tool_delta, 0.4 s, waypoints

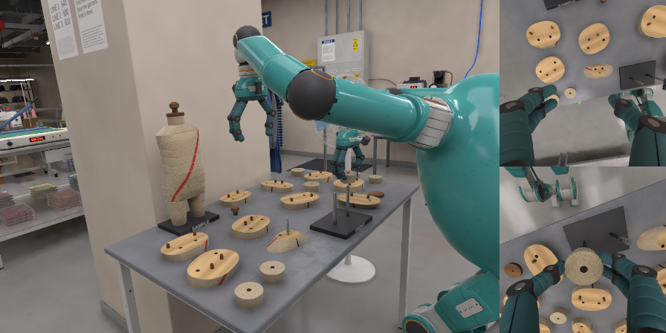R 302 310 1052, 1 100 0, -85 1 -52, 45, tips 0 -31 145, 12 30 146, -12 32 146. L 2 132 892, 0 100 0, 85 0 52, 77, tips 0 47 146, 12 -46 147, -12 -46 147. Base. Camera 1195, -2 24 97, 100 7 0

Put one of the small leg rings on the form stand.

R502503566499499500485t500517496i500488497m500487498 L500501500500500500501t500501500i500499500m500499500
